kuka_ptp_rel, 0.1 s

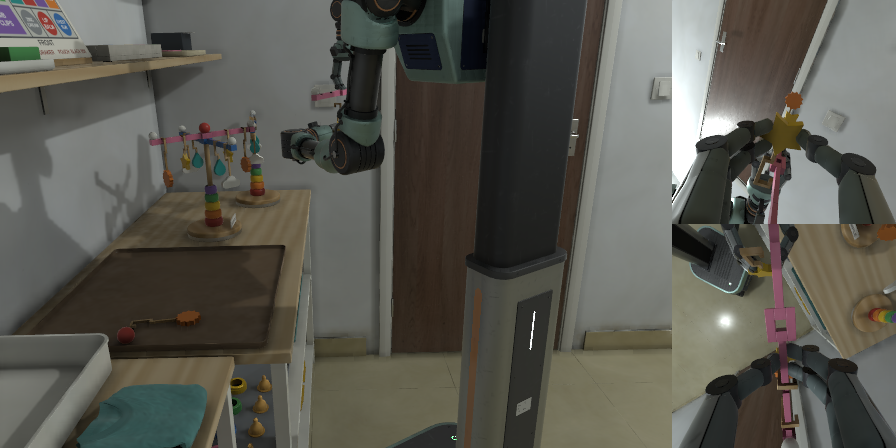R joints 71 -16 37 -6 -109 -17, 676 -80 1250, 0 -1 -100, 86 51 0, 2, tips 0 -10 145, 12 9 146, -12 9 146. L joints 10 -3 80 88 -59 -163, 590 13 1138, 50 -87 1, 82 48 -31, 24, tips 0 21 145, 12 -20 146, -12 -20 146. Torso joints 932. Base. Camera -784 830 1390, 81 -48 -33, -51 -86 -2

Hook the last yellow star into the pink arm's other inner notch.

R: PTP_REL {A1 -0.64, A2 -0.08, A3 0.54, A4 -0.20, A5 0.08, A6 -0.04}
R: GRIP(0.0)
L: PTP_REL {A1 0.13, A2 0.05, A3 -0.10, A4 0.04, A5 0.00, A6 0.03}
L: GRIP(9.7)
